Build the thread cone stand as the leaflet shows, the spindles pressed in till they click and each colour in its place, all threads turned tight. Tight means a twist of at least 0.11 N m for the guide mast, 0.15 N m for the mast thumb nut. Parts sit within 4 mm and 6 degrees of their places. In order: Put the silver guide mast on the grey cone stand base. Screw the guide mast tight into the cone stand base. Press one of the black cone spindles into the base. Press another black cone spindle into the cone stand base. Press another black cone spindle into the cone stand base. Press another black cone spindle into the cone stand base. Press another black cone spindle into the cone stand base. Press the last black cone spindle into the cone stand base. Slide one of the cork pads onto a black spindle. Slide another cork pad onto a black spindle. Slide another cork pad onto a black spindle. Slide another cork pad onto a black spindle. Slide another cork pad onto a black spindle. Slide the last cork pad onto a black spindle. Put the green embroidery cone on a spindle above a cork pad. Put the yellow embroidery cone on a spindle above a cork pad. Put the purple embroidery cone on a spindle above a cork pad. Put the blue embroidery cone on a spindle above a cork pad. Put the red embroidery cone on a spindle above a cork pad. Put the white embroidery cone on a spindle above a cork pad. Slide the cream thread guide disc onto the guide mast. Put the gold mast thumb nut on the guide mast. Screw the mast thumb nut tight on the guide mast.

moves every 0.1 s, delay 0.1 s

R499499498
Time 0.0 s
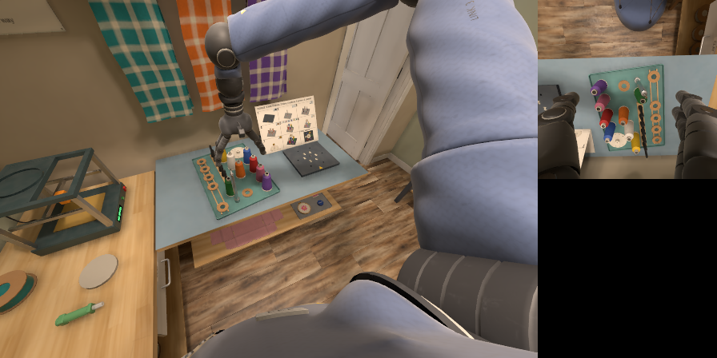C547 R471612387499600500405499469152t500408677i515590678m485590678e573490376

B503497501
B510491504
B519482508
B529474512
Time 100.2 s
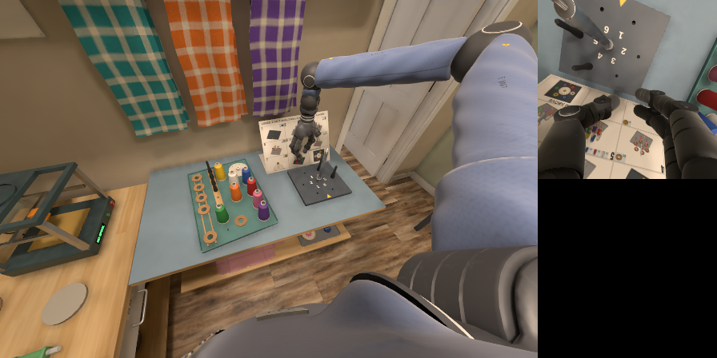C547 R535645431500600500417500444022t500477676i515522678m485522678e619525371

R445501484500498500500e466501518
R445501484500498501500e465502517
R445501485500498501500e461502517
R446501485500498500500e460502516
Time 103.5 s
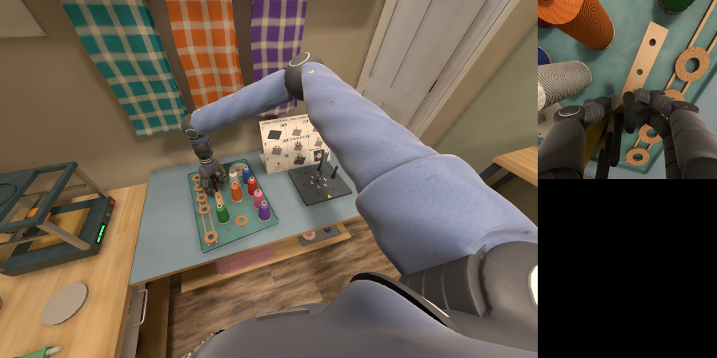C547 R429679403500600499425499433022t500477676i515522678m485522678e525543389

Rt500503500i500497500m500496500
Rt500504500i500496500m500495500
Rt500504500i500496500m500495500
Rt500504500i500496500m500495500
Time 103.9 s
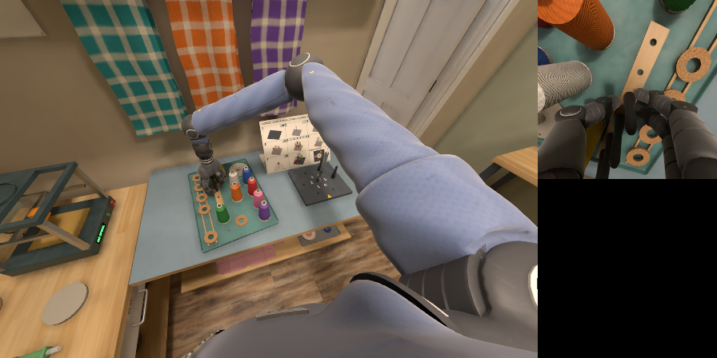C547 R429679403500600499425499433016t500480676i515519678m485518678e525543389

Rt500504500i500496500m500496500
Rt500499500i500501500m500499500
Rt500508496i500494497m500493497
Rt500518492i500486495m500486494
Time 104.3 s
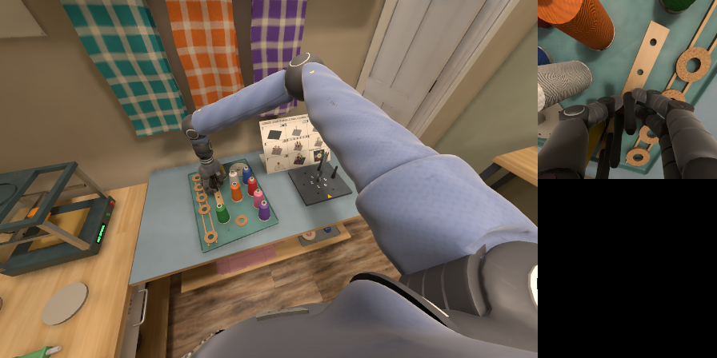C547 R429679403500600499425499433011t500482676i515517677m485515678e525543389

R499496499t500524489i500482493m500482492
R499481498t500522489i500482492m500482492
R500463498t500522490i500481492
R500451498t500520490m500485493e505471498
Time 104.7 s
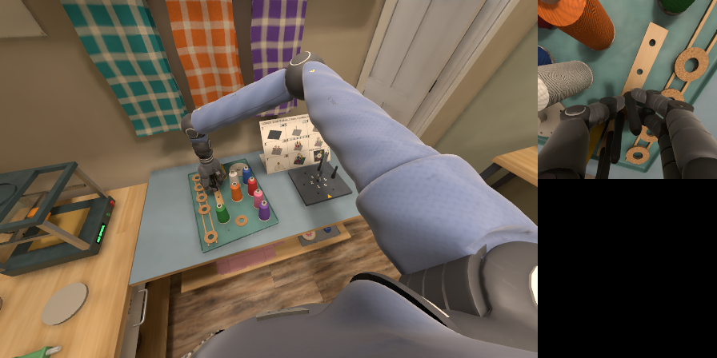C547 R429674403500600499425499433005t500486675i515515677m485511677e527539388

R501446498t500519491i500482493m500486494e505468497
R506446498e511468497
R515450498t500518492i500483493m500487495e519472498
R528460496e530476499
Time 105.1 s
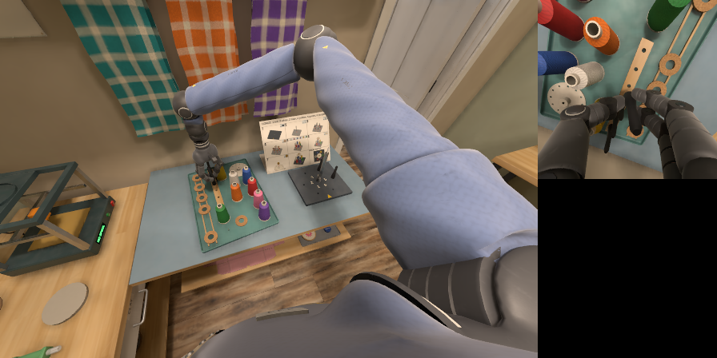C547 R431652403499600500425500433005t500486675i515516677m485512677e533524388

R541471494t500517492m500488495
R549484493
R552495493t500516493i500484494
R553502493m500489496e548499499
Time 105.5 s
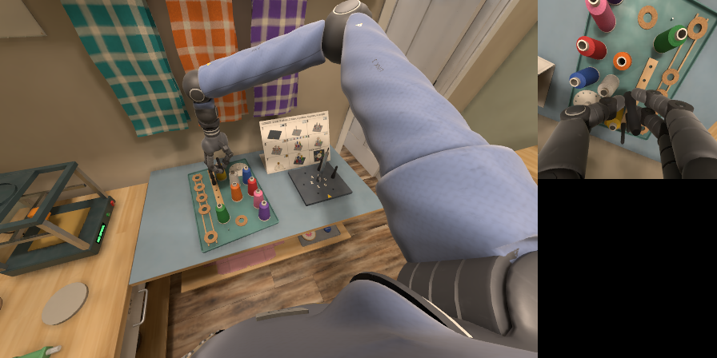C547 R449641401499600500425500433005t500486675i515515677m485511677e554518388

R552506494i500485494
R552508493t500515493m500490496
R552508493
R552507493t500514494i500486494m500491496e548506493
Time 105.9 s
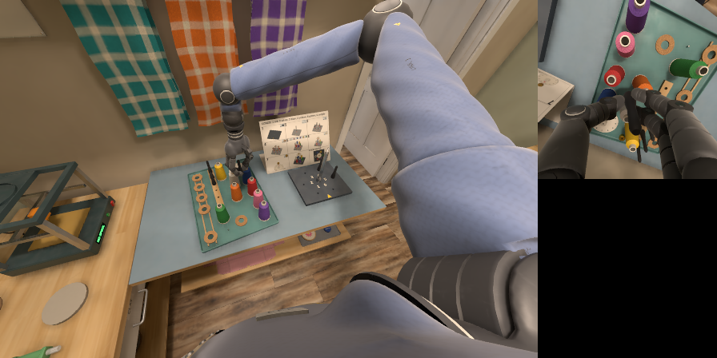C547 R472644398499600500425500433005t500485675i515515678m485511677e576519386

R552507493e547505491
R552507493e547506489
R553508492e549506486
R553508493
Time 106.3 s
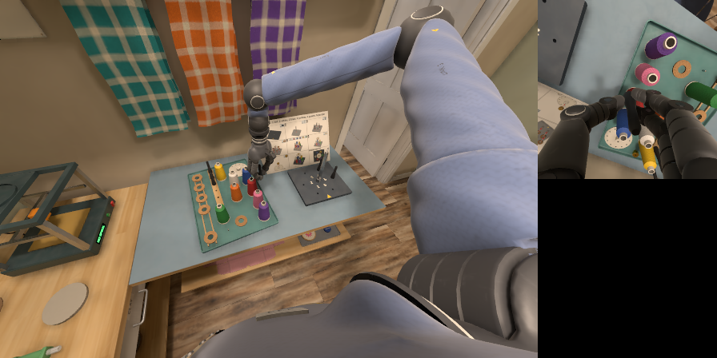C547 R495648396499600500425499433005t500485675i515515677m485511677e597521380

R552507493
R552507493
R552507493e547508478
R552507494e545508476
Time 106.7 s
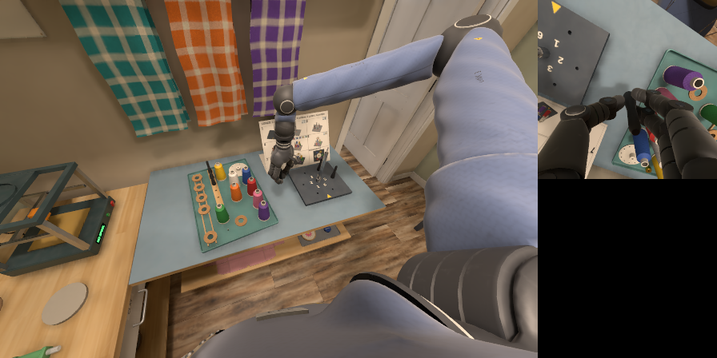C547 R521652393499600500425499433005t500485675i515515677m485511677e618525371

R551507495e546510474
R552507498e545512472
R553508500e544513470
R551508503e541514470
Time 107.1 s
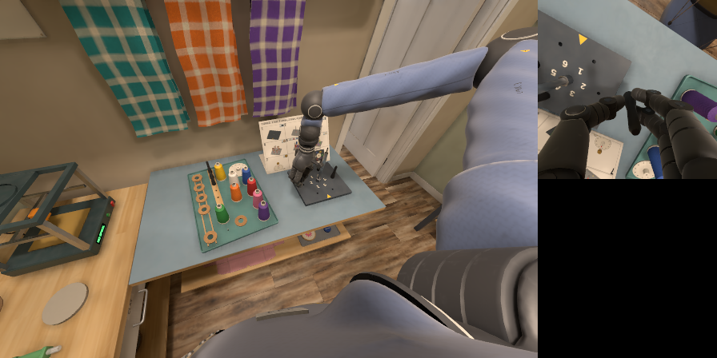C547 R541656392499600500425499433005t500485675i515515677m485511677e638529359

R551507506t500513495m500492497e537513470
R551506511e533512471
R550506514e529512473
R549507517t500513494i500487495e525513476
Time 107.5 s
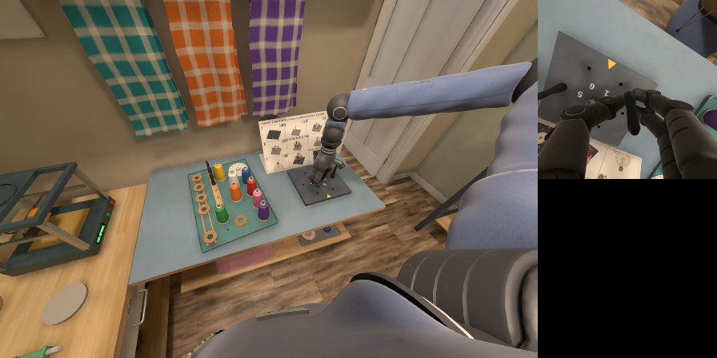C547 R564659396499600500425499433006t500485676i515515677m485512677e653534346

R546508519e520512480
R535512516t500512495i500488495m500493497e513509487
R522514511e505511495
R510509504e504509497
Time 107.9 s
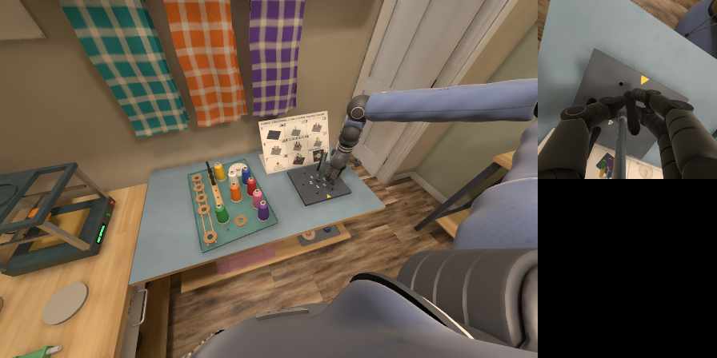C547 R581665404499600499425499433006t500485676i515515677m485512677e658539340

hold
hold
hold
R500511499
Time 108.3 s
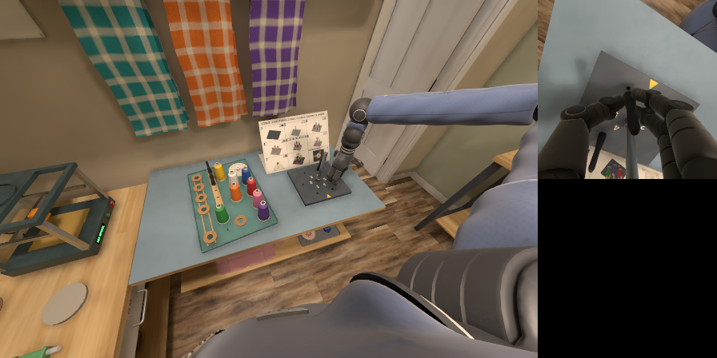C547 R583666404500600500425500433006t500485676i515515677m485512677e659539339

R501523498
R501522498e501515501
R500513498e501515500
R500510498
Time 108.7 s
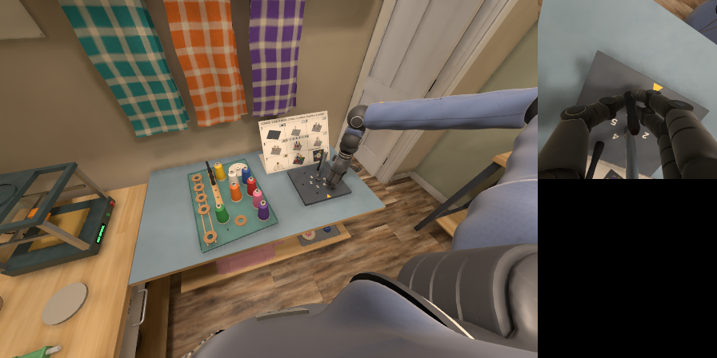C547 R584675404500600499425500434006t500485676i515515677m485512677e658544341

R499511499
R499512499
R500511499t500511495m500494498
R500510499t500514494i500489496m500491496
